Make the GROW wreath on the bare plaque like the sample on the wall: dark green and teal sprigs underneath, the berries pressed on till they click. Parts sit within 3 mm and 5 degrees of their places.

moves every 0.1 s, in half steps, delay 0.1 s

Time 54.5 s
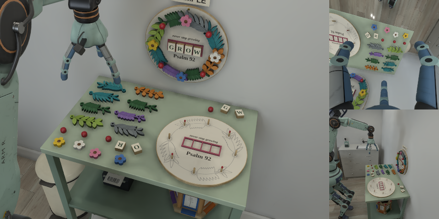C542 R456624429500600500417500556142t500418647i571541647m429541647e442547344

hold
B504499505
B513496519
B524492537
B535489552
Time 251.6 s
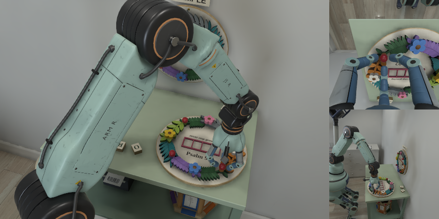C542 R552687400500600500432500574029t500476646i519511646m481511646e498562370

hold
R500502500
R500506500
R500510500
R500512500
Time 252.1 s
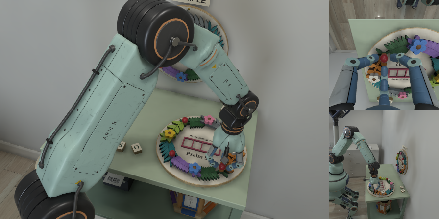C542 R552687400500600500432500574030t500477646i520512646m480511647e498562370

R500514500
R500512500
R500508500
R500504500
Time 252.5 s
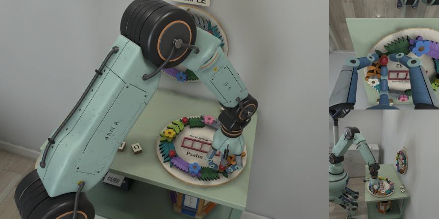C542 R552690400500600500432500574030t500477646i520512646m480511647e500563371

R500502500
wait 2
Rt500505500i495497500m505497500
Rt500511500i490494500m510494500
Rt500511500i490494500
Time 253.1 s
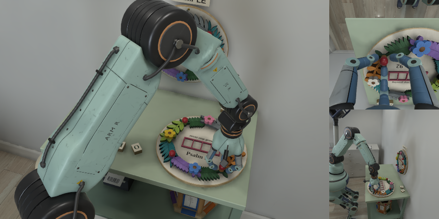C542 R552690400500600500432500574028t500478646i519511646m481511647e500564371

Rt500502499i497498498m504498498
Rt500500498i499499498
hold
Ri499500499
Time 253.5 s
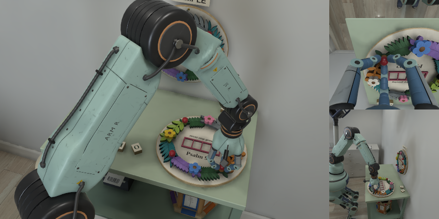C542 R552690400500600500432500574018t500483647i514508646m485509647e500564371

R500496500
R500494500
R500492500t500502500
R501490498i500499500m501498500
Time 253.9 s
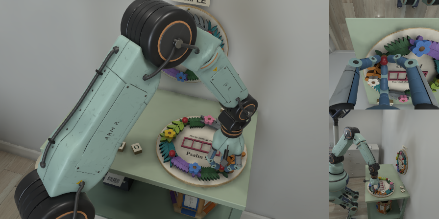C542 R552690400500600500432500574018t500483646i514509646m485509646e500563371

Rt500501500i499499500m502499500
R500496500
hold
Rt500503501i497498501m503499501
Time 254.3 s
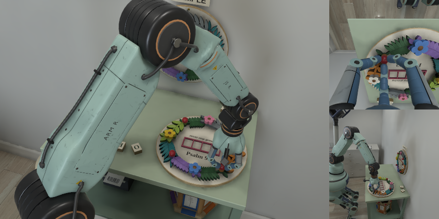C542 R552688400500600500432500574014t500484646i514508646m487507646e499563370

hold
Rt500504501i497498501m503498501
Rt500501499i498499499m501499499
R500498500m501499498
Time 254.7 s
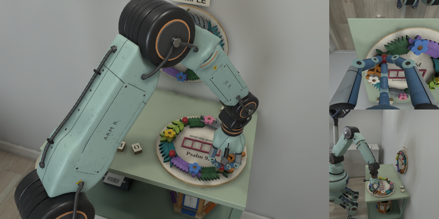C542 R552688400500600500432500574009t500487647i511506647m489507647e499563370

R501486507t500498499i501501499m499500499
R503472520500502500500t500494500i505503500m496502500
R508472555500506500500t500493501i508504501m493504501
R514482590500510500500t500494501m493504501
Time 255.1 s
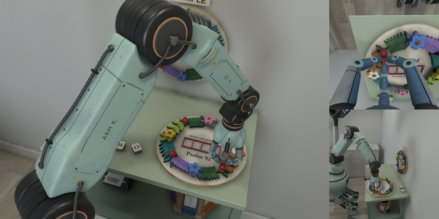C542 R552684403500600500433500575014t500484646i513507646m488507646e498562370

R518492611500512500500
R519498618500514500500i502501500
R518504620502512501500
R518508620502512501500
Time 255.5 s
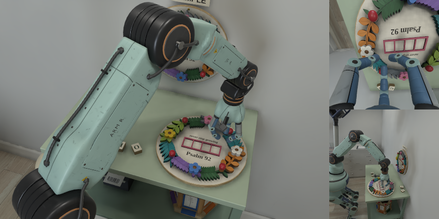C542 R556683428500600499441501580025t500479647i518510647m482510647e500570379

R517512617503512499500
R517518617503512499500
R519524609501512498500
R517530597501512498500
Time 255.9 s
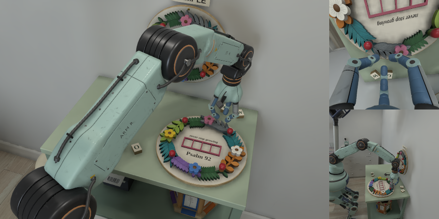C542 R559686454500600499448500586026t500479647i518510647m482510647e505587392

R511534570503508499500
R506532538
R503520515
hold
